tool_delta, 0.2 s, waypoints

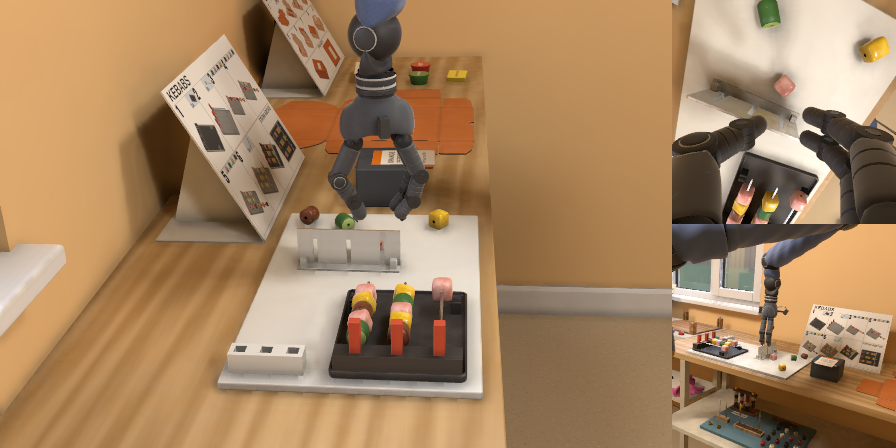R 44 545 1305, 0 100 -1, 98 0 20, 40, tips 0 -32 176, 15 31 178, -15 30 178. Base. Camera 651, -2 40 92, 100 4 0

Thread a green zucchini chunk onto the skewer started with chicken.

R551490499501501490500t500500500i500500500m500500500 B500500500
